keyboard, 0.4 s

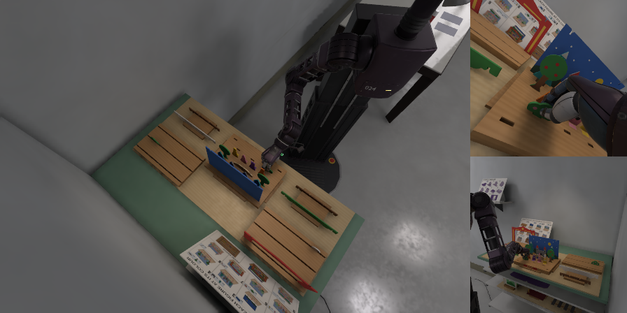R 147 1036 430, -17 96 -23, -70 -28 -65, 0, tips 12 32 104, 20 43 105, 5 46 105, -9 36 47, -18 35 43. Base. Camera 1953, 0 90 43, 100 0 0

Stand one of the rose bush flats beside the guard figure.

> f2 thumb -2 -7 2 index 1 5 2 middle 0 2 1
